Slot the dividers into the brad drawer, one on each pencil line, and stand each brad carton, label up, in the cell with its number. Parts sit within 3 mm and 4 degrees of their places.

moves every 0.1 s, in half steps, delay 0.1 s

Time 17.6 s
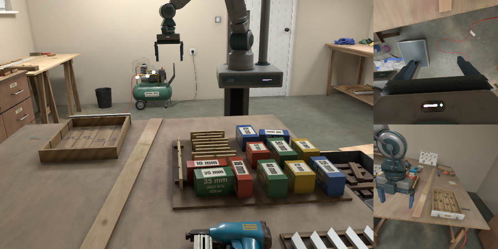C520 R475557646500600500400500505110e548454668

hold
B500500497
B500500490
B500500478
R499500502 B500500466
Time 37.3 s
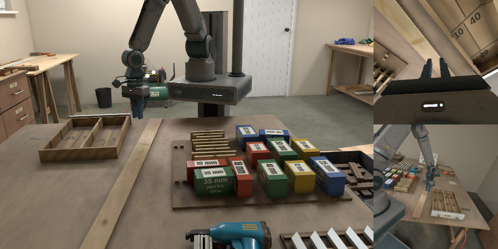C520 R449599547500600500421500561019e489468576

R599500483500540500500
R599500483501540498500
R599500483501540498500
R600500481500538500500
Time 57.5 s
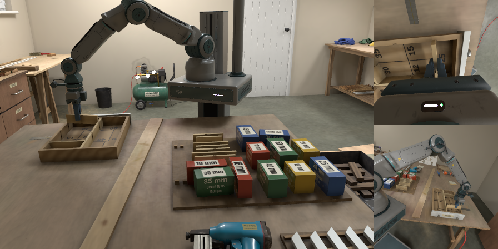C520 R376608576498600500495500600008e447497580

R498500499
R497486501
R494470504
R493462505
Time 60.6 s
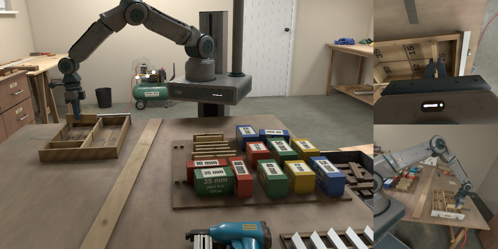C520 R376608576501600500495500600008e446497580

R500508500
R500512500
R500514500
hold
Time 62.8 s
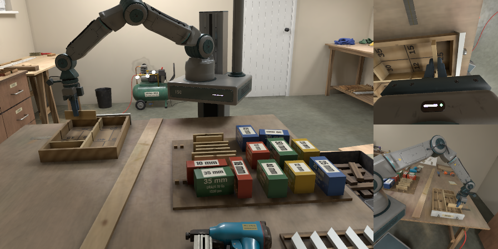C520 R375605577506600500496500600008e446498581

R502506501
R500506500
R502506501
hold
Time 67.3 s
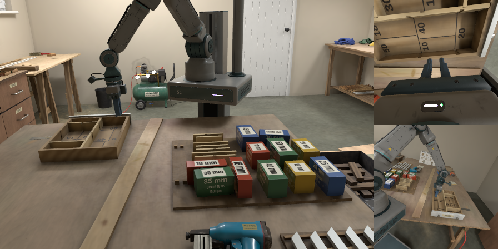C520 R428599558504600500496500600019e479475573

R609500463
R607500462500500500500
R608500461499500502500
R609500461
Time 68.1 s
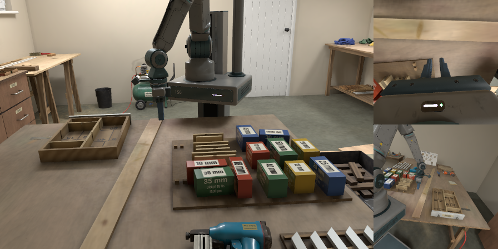C520 R474599542502600500495500600019e510468572

R607500462
R608502461499500502500
R605506462
R593514469
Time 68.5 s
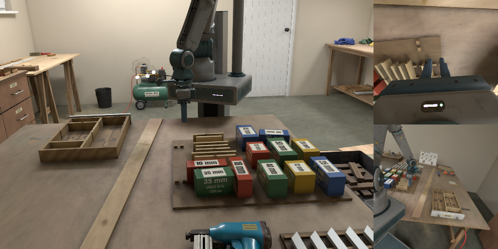C520 R496600534500600500495500600019e526468572

R572520475
R543522485
R520518494500500500500
hold
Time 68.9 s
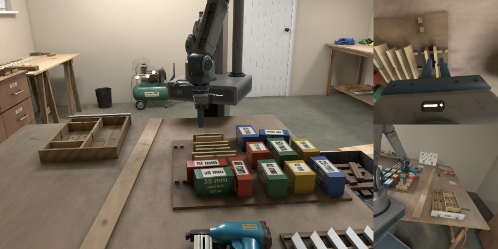C520 R510604529500600500495500600019e536472571

R500502500
hold
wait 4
R498510499
R497524501
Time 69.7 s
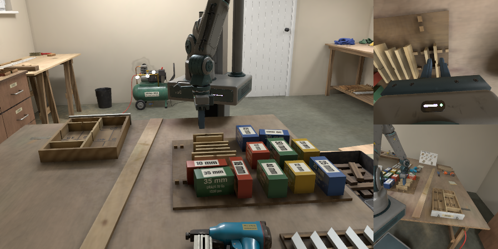C520 R510604529500600500495500600019e536472571

R497538501
R500546500
R500542500
R500534500
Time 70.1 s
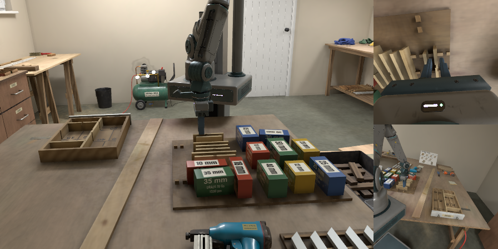C520 R509611529500600500495500600019e534477566

R499520502
R500512500
R500506500
hold
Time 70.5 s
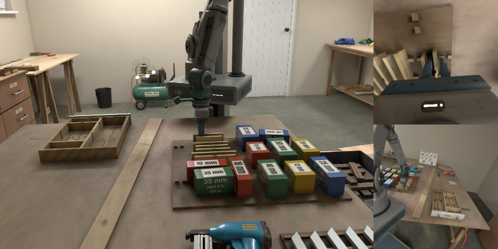C520 R509616529500600500495500600019e533480563

hold
R500498500500500500481
hold
hold
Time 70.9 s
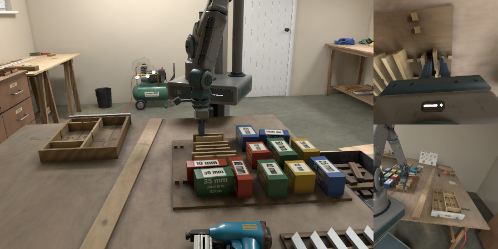C520 R509617529500600500495500600008e533480563

hold
R500498500
R500486500
R499470502
R499442502
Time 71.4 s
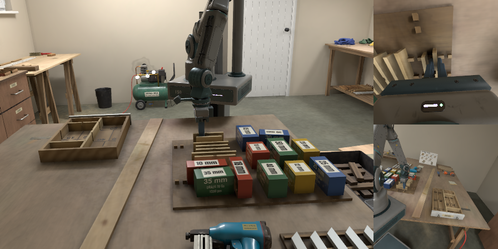C520 R509615529500600500495500600008e533479563

R493422501
R464422505
R430438511e475466530
R405462514e457480511
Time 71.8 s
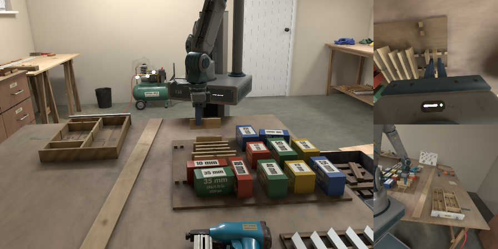C520 R505600530500600500495500600008e534471572

R396480514
R393494515
R392498517
R392500517
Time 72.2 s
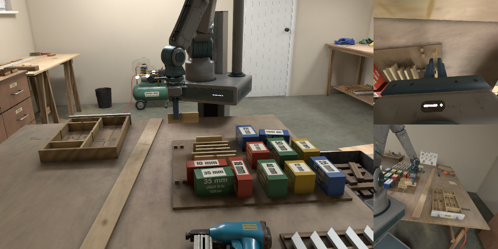C520 R483596533500600500495500600008e523468572

R392500517
R392500517
R393500515
R393500515499500502500
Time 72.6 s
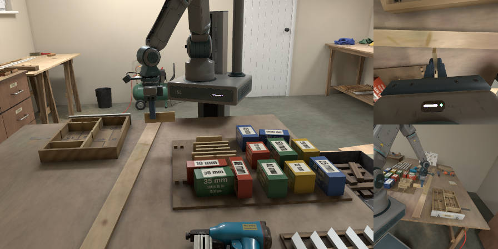C520 R460596537500600500495500600008e509470569

R392500517e439522489
R392500517
R392500517
R391500514
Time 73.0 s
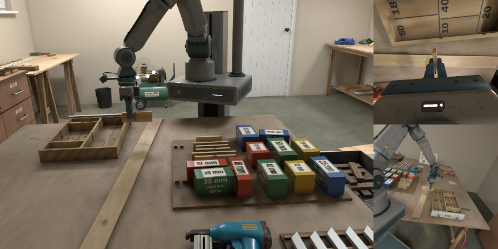C520 R438596540499600500495500600008e496474567

R393502515
R395510516
R397518515
R417530511
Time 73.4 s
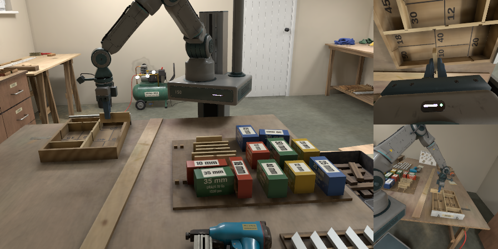C520 R415597544499600500495500600008e481481566

R443538508
R471532504
R490520502
R500510500
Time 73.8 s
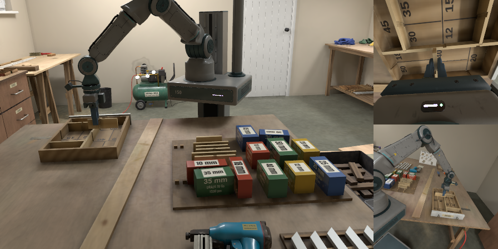C520 R405604545499600500495500600008e470489566

hold
hold
hold
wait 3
R510502494
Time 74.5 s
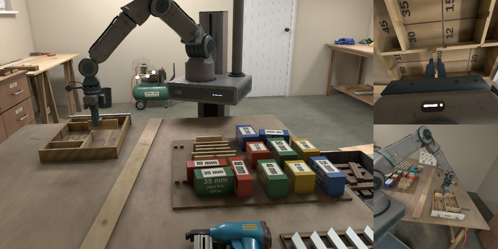C520 R405605545499600500495500600008e470490565

R518504486498498499500
R515506487
R507506495
R500508500
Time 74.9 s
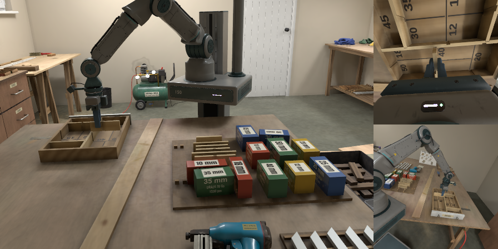C520 R407606543499600500494500600008e471490565

R500506500
R500508500
R500510500e502510492
R500514500
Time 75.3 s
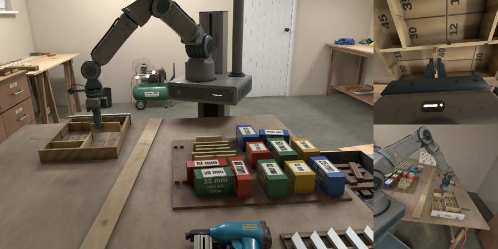C520 R408608543499600499494501600008e470490565

R500514500
R500510500
hold
hold
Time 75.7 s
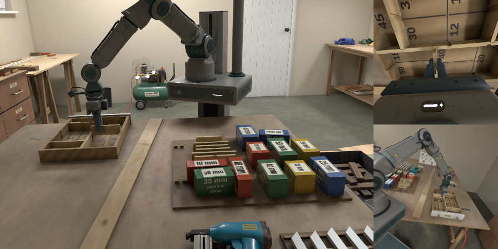C520 R407610543500600500494500600008e470492563

hold
R500512500
R500526500
R500532500
R500530500
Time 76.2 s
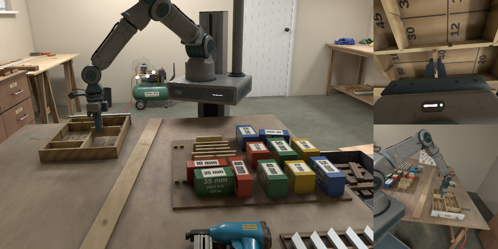C520 R407613543500600500494500600008e469494563

R500522500
R500514500500500500511
hold
hold
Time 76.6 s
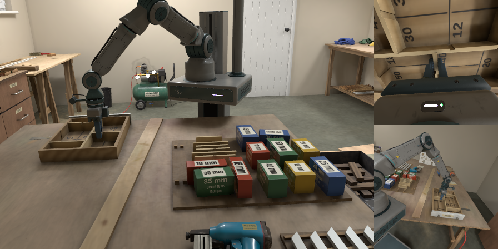C520 R407617543500600500494500600019e468497562

hold
R500498500
R500486500
R500468500
R503440499
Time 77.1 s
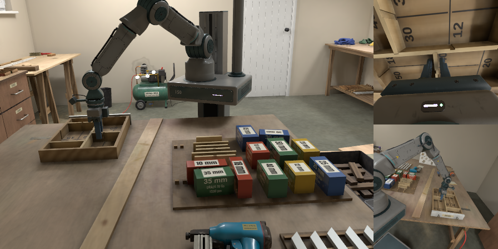C520 R407617543499600500494500600019e468496562

R512420494
R540428477
R571450459
R590474446
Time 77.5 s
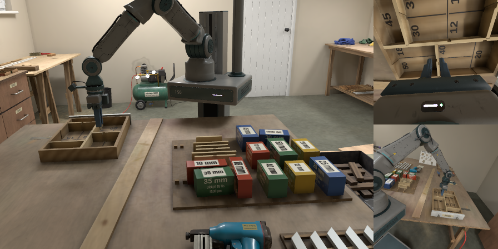C520 R411603541499600499494501600019e474487565

R593488445
R595496446e572492479
R595500446e572496479
R598500443e568498484
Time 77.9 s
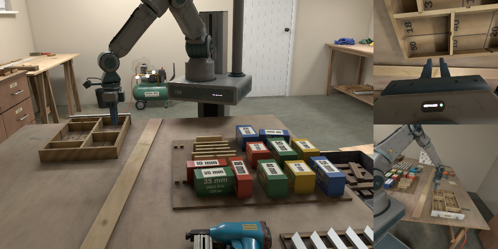C520 R430599530499600499494501600019e489483562

R596500444
R595500446
R596500444
R596500444
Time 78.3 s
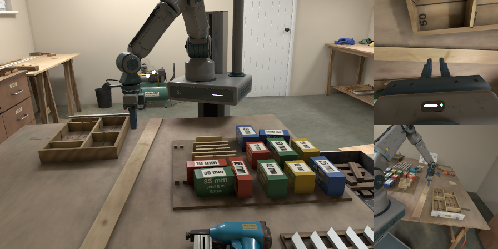C520 R450599518499600499494500600019e503482559

R596500444
R596500444
R597500445
R597500446
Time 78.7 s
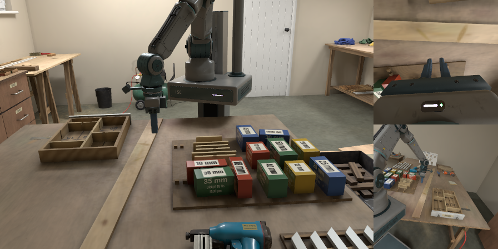C520 R470599506499600499494501600019e515484557

R596500444
R596500444e558528490
R595502446
R595504446500500500500
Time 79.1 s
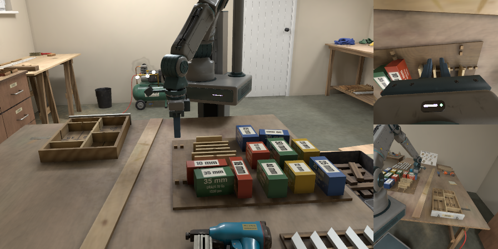C520 R491599495500600500494500600019e527488556

R592506447
R580514454
R562520463
R535520477
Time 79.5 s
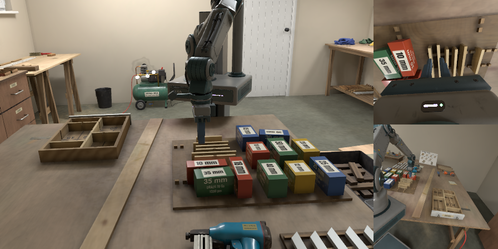C520 R510601484500600500494500600019e537495554

R513514491
R504506497
hold
R500502500
